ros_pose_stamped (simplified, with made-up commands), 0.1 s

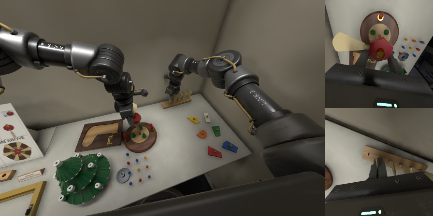R 702 -158 74, 12 12 -98, 68 -73 0, 2. L 462 88 184, 0 0 -100, -100 -9 0, 51. Base. Camera 129 -12 606, 67 -10 -74, -15 -99 0
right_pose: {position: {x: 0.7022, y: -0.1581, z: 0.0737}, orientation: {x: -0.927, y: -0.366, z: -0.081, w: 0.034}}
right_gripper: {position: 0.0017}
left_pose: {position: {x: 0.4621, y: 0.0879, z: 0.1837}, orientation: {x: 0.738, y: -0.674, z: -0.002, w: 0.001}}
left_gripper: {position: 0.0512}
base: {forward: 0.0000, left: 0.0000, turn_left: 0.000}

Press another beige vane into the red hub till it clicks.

right_pose: {position: {x: 0.6973, y: -0.1538, z: 0.1094}, orientation: {x: -0.925, y: -0.367, z: -0.080, w: 0.060}}
right_gripper: {position: 0.0000}
left_pose: {position: {x: 0.4622, y: 0.0882, z: 0.1836}, orientation: {x: 0.738, y: -0.674, z: -0.001, w: 0.001}}
left_gripper: {position: 0.0417}
